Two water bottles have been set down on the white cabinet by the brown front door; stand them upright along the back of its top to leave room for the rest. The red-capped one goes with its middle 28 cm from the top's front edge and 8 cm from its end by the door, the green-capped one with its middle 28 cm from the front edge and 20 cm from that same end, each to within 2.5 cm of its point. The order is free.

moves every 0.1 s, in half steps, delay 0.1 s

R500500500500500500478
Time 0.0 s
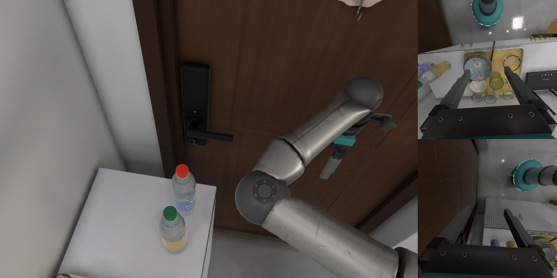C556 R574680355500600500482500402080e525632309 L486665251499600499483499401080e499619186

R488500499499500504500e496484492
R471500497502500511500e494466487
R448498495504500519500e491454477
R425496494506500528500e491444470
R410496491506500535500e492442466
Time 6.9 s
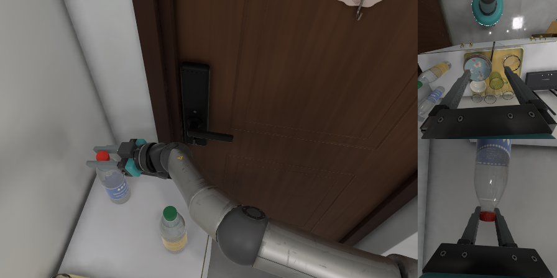C556 R432685360410538524475500403030e517632294 L486665251499600499483499401080e499619186

R512486496500496500500
R527472489500492500500
R550456478500484500500
R570446467500478500500
R580450455500476500500
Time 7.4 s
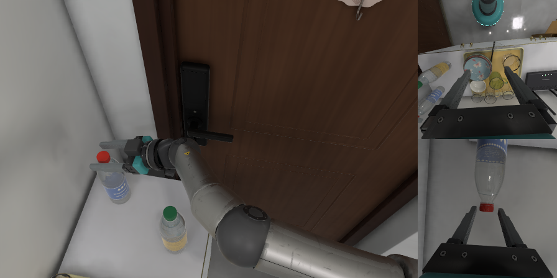C556 R438680358409538518481500402055e517626291 L486665251499600499483499401080e499619186

R584462445500476500500
R584476435500474500500
R584488431500474500500
R582500427500474500500
R579510425500474500500
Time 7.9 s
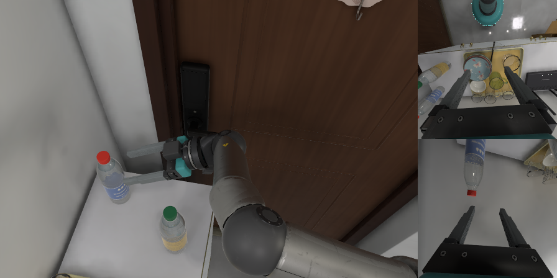C556 R460671343407537498502500400058e518613286 L486665251500600499483499401080e499619186

R572516423500476500500
R566516429500478500500
R551514445500482500500
R533510464500486500500
R517506482
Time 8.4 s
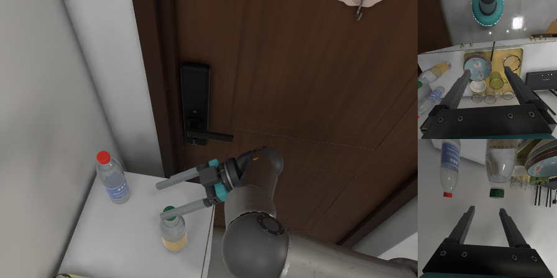C556 R478674324409537480521501402058e517612283 L486665251499600499483499401080e499619186

Re503496507
hold
hold
R494512498
R486526496498500499500
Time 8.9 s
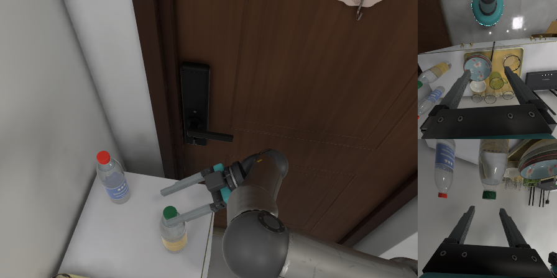C556 R480674322410537477525501403058e518612283 L486665251499600499483499401080e499619186

R480540494
R477544495
R482536495
R488524497
R494512498
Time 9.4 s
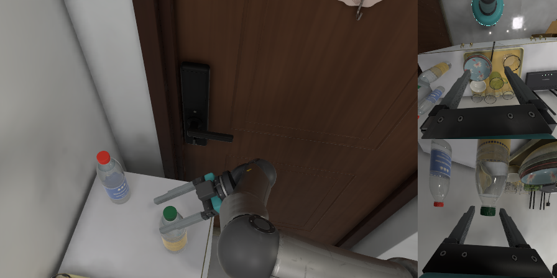C556 R476684321410537477525500403058e516618284 L486665251499600499483499401080e499619186

hold
hold
hold
R500498500500500500468
hold
hold
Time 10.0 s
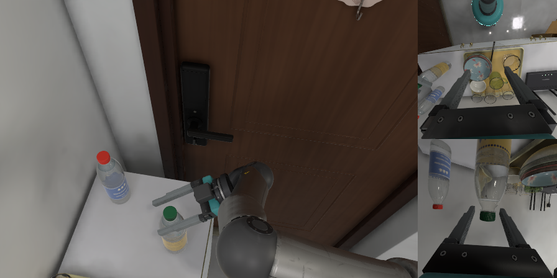C556 R475685320410538477525500403054e516619284 L486665251499600499483499401080e499619186

hold
hold
hold
R499494502
R496480502500502500493
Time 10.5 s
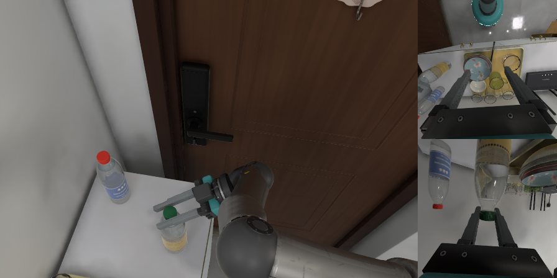C556 R475685320410538477525500403030e516619284 L486665251499600499483499401080e499619186

R476468503499504502504
R448462506500506500500
R423468511500508500500
R408480516502510501500
R401492516501510503500
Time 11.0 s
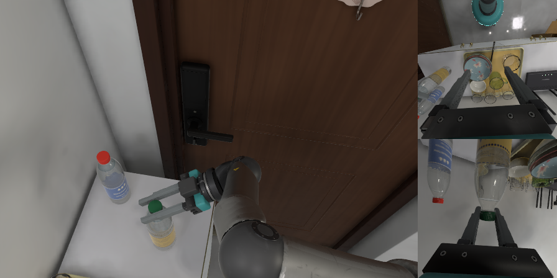C556 R465679322410538481521499402030e517614280 L486665251499600499483499401080e499619186

R399496515500510500500
R401498516500512500500
R404500515500512500500
R412508514500510500500
R429518513500508500500
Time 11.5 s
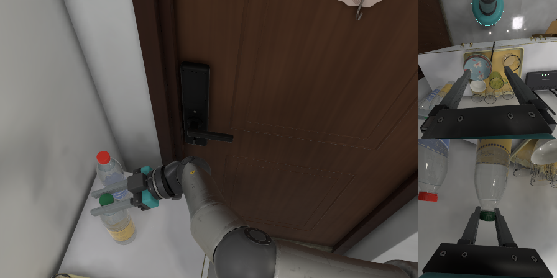C556 R438678326408538489512499401030e515619280 L486665251499600499483499401080e499619186

R456526509500508500500
R479524506
R494520501
R502514501
R502508501
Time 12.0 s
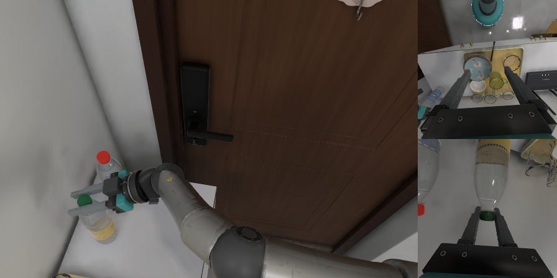C556 R427684328408538493507499400030e514627283 L486665251499600499483499401080e499619186

hold
hold
hold
R500506500500500500528
R500504500
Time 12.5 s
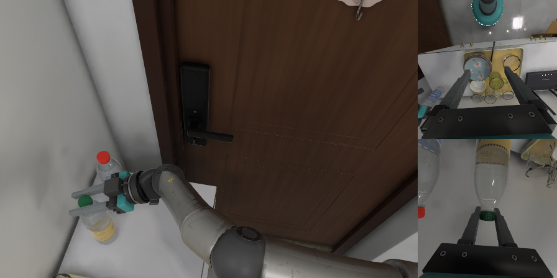C556 R427685328408538493507499400030e514628283 L486665251499600499483499401080e499619186

R500502500
R502496501
R513492502
R528486502
R550476504
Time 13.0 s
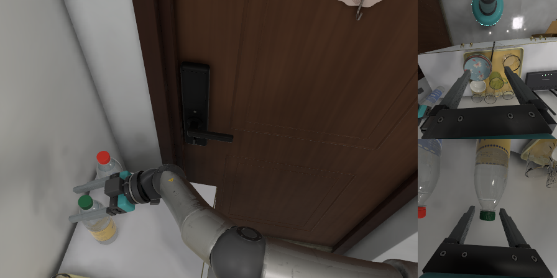C556 R428685328408538493507499400058e514627283 L486665251499600499483499401080e499619186

R567466504
R578460506
R580460505500500500500
R576462505
R567468504
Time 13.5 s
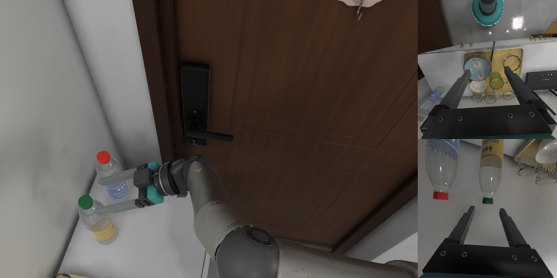C556 R446676330407537494506500400058e516615279 L486665251499600499483499401080e499619186

R550476504
R532486502
R513492502
R504498501
hold
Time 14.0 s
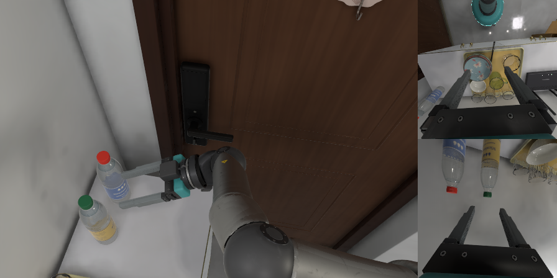C556 R457670330407537494507499400058e518609278 L486665251499600499483499401080e499619186

hold
hold
hold
hold
hold
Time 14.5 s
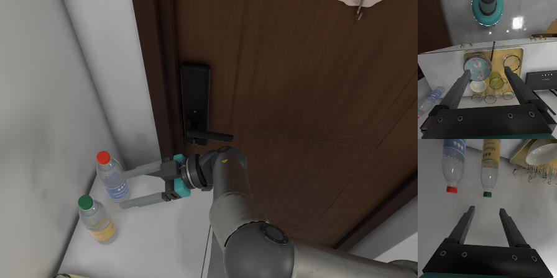C556 R457670330408538494507499400058e518609278 L486665251499600499483499401080e499619186

hold
hold
hold
hold
hold
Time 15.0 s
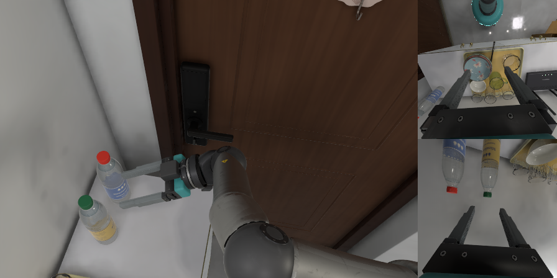C556 R457670330408538494507499400058e518609278 L486665251499600499483499401080e499619186

done
